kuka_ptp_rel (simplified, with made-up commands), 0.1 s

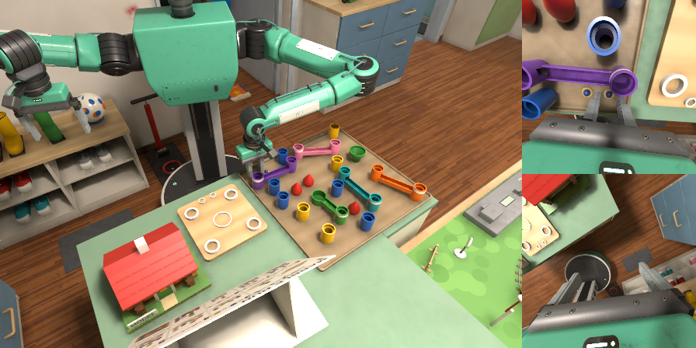R joints 140 67 -118 118 -65 98 -132, 451 -353 1071, 0 0 -100, 0 -100 0, 110. L joints 87 43 -101 125 80 -81 97, 442 149 798, 0 0 -100, 25 -97 0, 30. Torso joints 532. Base. Camera 1192 1 1561, -68 15 -71, 23 97 -1

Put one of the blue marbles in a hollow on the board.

L: PTP_REL {A1 -0.13, A2 -0.04, A3 -0.07, A4 -0.10, A5 -0.13, A6 0.05, A7 -0.03}
